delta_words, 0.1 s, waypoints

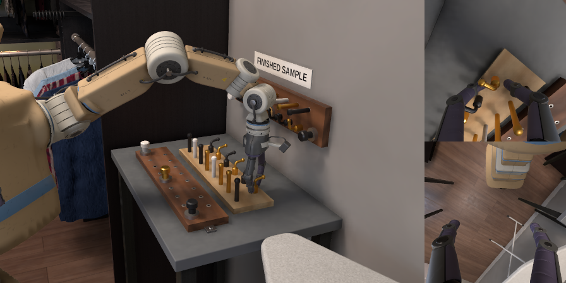R -360 318 514, 0 100 0, 59 0 81, 126, tips 0 -74 146, 0 74 147. L 120 523 1034, -1 100 0, -45 0 -89, 29, tips 0 23 146, 0 -22 147. Base. Camera 1423, 0 36 93, 100 -1 0

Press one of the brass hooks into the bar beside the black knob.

R left 1 tipaway 0 L down 3 near 1 tipaway 0 open 1t500500500i500500500 B500500499
